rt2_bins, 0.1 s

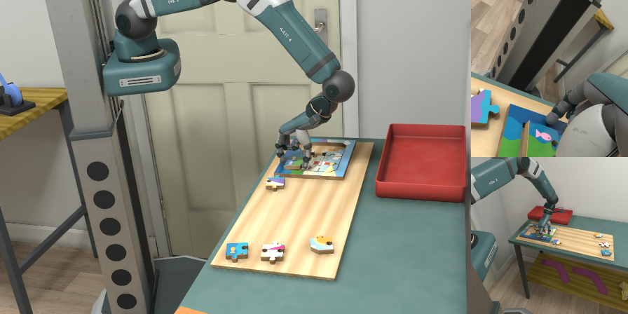R 436 -281 38, -9 -7 -99, -74 68 2, 35, tips 15 12 124, 15 81 126, 6 44 70. Camera 304 -1659 699, -1 91 -42, 99 -4 -10

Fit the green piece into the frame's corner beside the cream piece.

0 128 128 131 128 128 128 135 128 128 128 128 128 128 128 128 129
